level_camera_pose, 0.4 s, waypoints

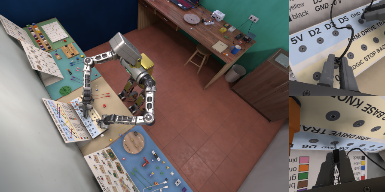R -438 1169 395, -12 67 -73, 99 0 -16, 11. L -310 1169 329, -67 74 3, 5 0 100, 11. Base. Camera 1245, 7 88 47, 100 -8 0
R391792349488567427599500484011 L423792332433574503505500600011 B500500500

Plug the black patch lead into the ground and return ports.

R391794349489567427599499484000 L423794332433574503505500600000
